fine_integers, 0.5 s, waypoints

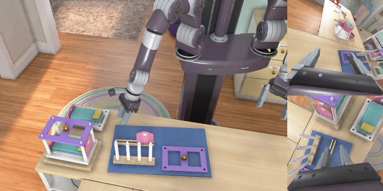R 337 -513 151, 14 -36 -92, -93 -36 0, 32. L 450 70 268, 67 -52 -53, -41 -85 32, 94. Base. Camera 1100 -484 1007, -72 6 -69, 8 100 0
33740,-51274,15057,23720,-16357,4714,3191,44952,6951,26774,23701,-3206,11410,9400,0,0,0

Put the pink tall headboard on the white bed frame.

37636,-41837,13581,18795,-21348,3617,2891,44945,6929,26780,23692,-3211,11408,9400,-2,-6,0
